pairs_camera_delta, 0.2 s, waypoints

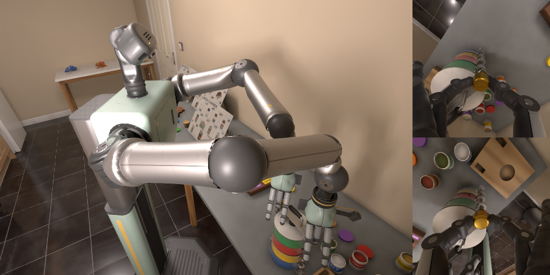R 327 294 686, 6 83 55, -29 54 -79, 20, tips 0 -20 144, 23 93 137, 0 17 146, -23 93 137. L 266 226 800, 7 84 54, 43 -52 74, 20, tips 0 19 144, 23 -91 139, 0 -18 146, -23 -90 139. Base. Camera 1665, -7 -83 -55

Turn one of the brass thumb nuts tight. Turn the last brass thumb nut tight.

R: position x=-1 y=-1 z=-1 rotation rx=+1.9 ry=+21.7 rz=+14.3 grip=-15 thumb thumb_x=+0 thumb_y=+31 thumb_z=-16 index index_x=+0 index_y=-7 index_z=+4 middle middle_x=+0 middle_y=-44 middle_z=-29 ring ring_x=+0 ring_y=-4 ring_z=+3 | L: position x=-1 y=-1 z=-1 rotation rx=+1.9 ry=+21.7 rz=+14.3 grip=-15 thumb thumb_x=+0 thumb_y=-30 thumb_z=-17 index index_x=+0 index_y=+5 index_z=+3 middle middle_x=+0 middle_y=+44 middle_z=-28 ring ring_x=+0 ring_y=+5 ring_z=+3 | base forward=+0 left=+0 turn_left=+0.0
